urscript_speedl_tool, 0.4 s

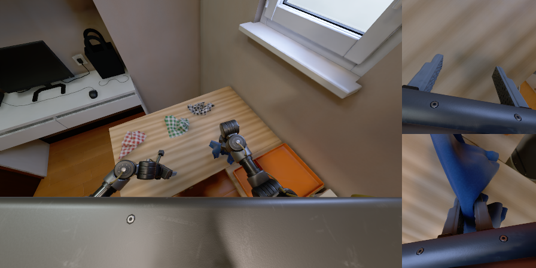R 152 720 346, 11 99 -1, -35 2 -94, 16. L -184 759 231, 22 93 29, 88 -6 -47, 77. Base. Head 0 58. Camera 824, 0 85 53, 100 0 0

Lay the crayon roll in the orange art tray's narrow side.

speedl(in_tool([0.035, -0.016, -0.001, 0.00, -0.03, 0.15]), a=5) # right
rq_move(232) # right
speedl(in_tool([-0.008, -0.006, -0.009, 0.04, -0.10, -0.18]), a=5) # left
rq_move(89) # left
set_base([0.000, 0.000, 0.000])
set_head([0.00, 0.00])
